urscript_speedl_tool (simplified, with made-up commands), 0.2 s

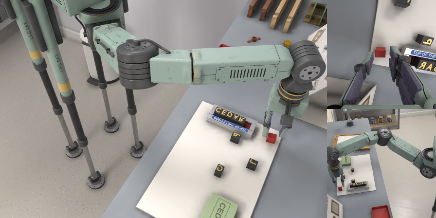R 302 718 526, 0 100 0, -95 0 30, 32. Base. Camera 786, 0 77 64, 100 0 0

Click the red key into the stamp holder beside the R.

speedl(in_tool([0.003, -0.011, 0.015, 0.01, 0.02, 0.11]), a=5)
rq_move(188)
set_base([0.000, 0.000, 0.00])
